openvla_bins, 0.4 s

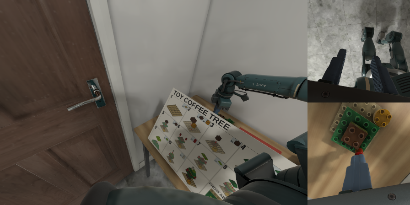R 338 56 645, 0 76 65, -20 64 -75, 0. L -344 7 76, 1 76 65, 95 -21 23, 42. Base. Camera 554, 0 -76 -65

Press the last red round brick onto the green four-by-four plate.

146 105 148 128 120 110 73 128 128 128 128 128 128 96 128 128 128
